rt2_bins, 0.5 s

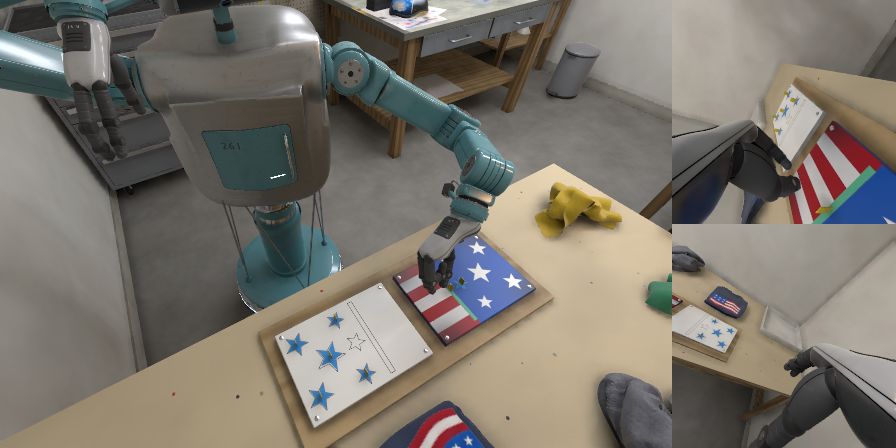R 359 -130 353, 0 0 -100, 100 0 0, 96, tips 15 -12 123, 21 106 124, 4 106 125. L 526 355 72, 40 7 -91, -43 89 -12, 5, tips 15 -33 125, 16 -61 126, 6 -44 74. Camera 826 137 615, -66 6 -75, 12 99 -2

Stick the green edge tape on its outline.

0 128 128 128 128 128 128 0 128 128 128 128 128 128 128 128 128 118 153 124 132 122 130 242 128 128 128 128 128 128 128 128 128
